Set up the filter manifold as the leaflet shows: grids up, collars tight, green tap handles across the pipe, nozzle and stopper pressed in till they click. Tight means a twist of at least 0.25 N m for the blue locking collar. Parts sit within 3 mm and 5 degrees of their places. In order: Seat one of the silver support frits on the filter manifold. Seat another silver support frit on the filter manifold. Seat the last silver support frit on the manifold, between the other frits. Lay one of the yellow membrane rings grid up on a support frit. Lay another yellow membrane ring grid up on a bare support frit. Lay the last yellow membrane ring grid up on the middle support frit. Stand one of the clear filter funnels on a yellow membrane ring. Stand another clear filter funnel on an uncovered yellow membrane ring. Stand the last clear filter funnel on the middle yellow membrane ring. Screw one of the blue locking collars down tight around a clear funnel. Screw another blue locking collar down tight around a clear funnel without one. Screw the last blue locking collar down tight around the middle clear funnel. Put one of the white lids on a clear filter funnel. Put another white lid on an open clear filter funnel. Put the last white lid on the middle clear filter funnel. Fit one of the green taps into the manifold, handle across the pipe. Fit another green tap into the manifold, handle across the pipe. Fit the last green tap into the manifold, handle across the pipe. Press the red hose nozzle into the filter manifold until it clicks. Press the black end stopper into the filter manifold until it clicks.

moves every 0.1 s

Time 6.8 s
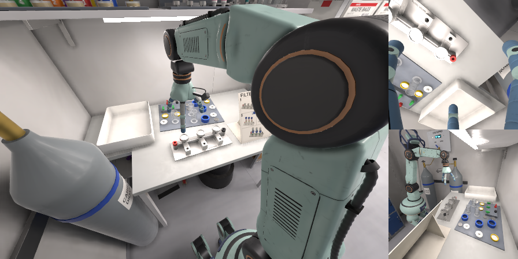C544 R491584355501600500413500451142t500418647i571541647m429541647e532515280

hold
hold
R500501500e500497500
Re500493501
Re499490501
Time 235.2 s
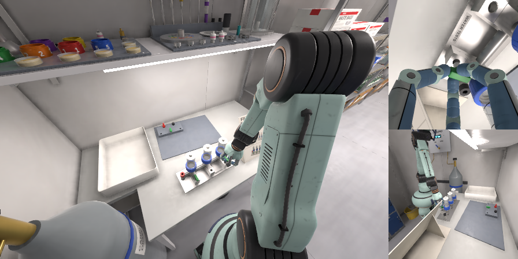C544 R548659351492599514451484586011t500487645i513507646m489506646e545520304

R499505500
R500506500
R501506500
R500505500
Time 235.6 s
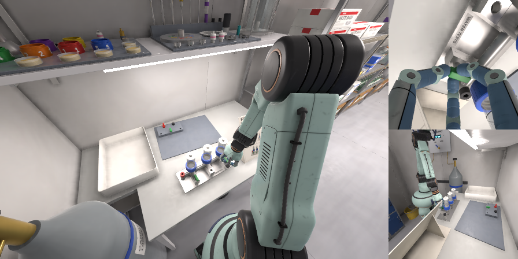C544 R548662351492599514451484586011t500487645i513507646m489506646e545522306

R500505500
R500506499t500505498i490496495m511495494
R500506500500500499500
R500506500
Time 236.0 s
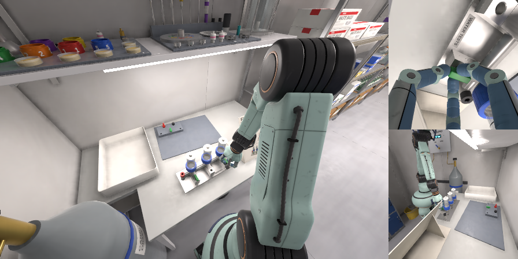C544 R548664351492599514451484586011t500487646i513507646m489506646e545523308

R500506500
hold
hold
hold
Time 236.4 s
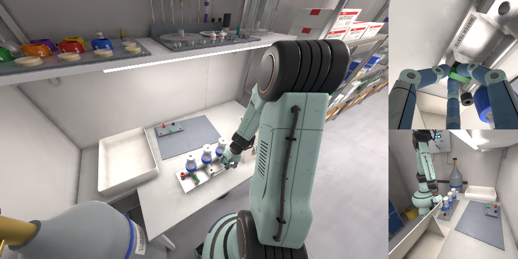C544 R548665351493599514451484586011t500487646i513507645m490506646e545524310

R500500500
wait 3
R500500500
hold
hold
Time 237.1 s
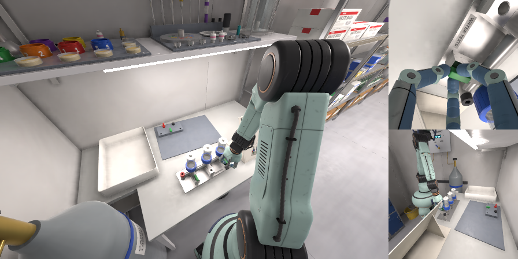C544 R548665351493599514451484586011t500487646i513507645m489506646e545524309

hold
Ri492497497m508496496
Rt500502499i497499499m503499499
Rt500499500i501500500m499500500
Rt500497500i502501500m498501500
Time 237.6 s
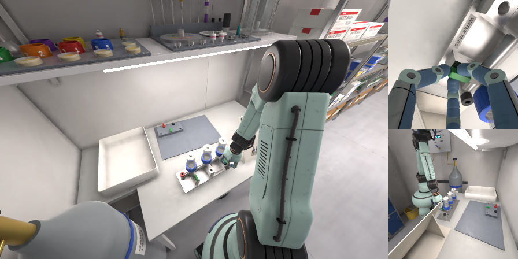C544 R548665351493599514451484586012t500486646i513508646m488507646e545524309

Rt500495500i504502500m496502500
Rt500494500i505503500m494504500
Rm494504500
Rt500497501i502502501
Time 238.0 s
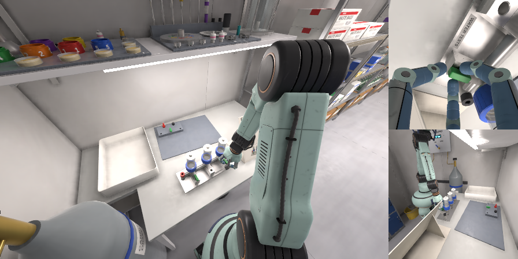C544 R548665351493599514451484586024t500480646i518510646m483509646e545524309

R500499500
R500491500
R500481500
R500466500500500501500
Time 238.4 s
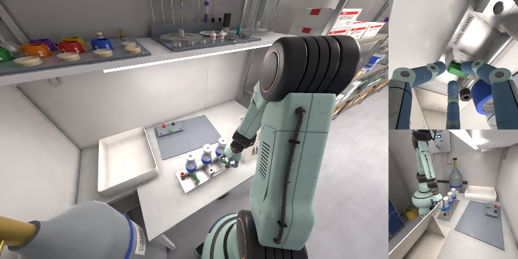C544 R548661351493599514451484586027t500479647i519511647m481511646e545521305

R500453500
R499443501500501500500
R497440502
R490441508499501500500
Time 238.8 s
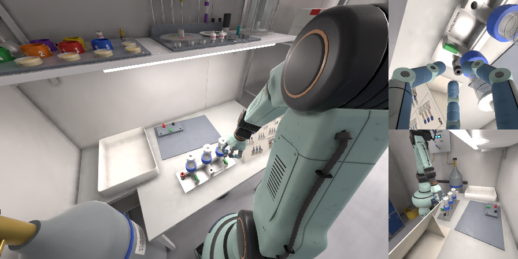C544 R548638351493599514451484586027t500479647i519511647m481511646e542513284

R481446515
R470461524499501500500
R461478531500502501500
R455497536500502501500
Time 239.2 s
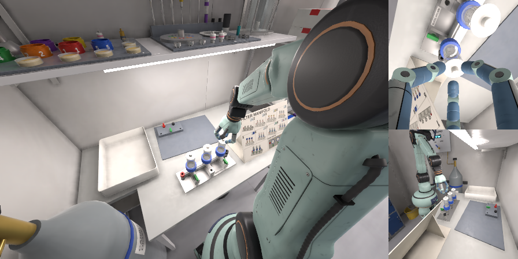C544 R536621360493599514453485587027t500479647i519511647m481511646e540512280

R451509538500502501500
R450518538
R452522538500501501500
R453524537501502501500
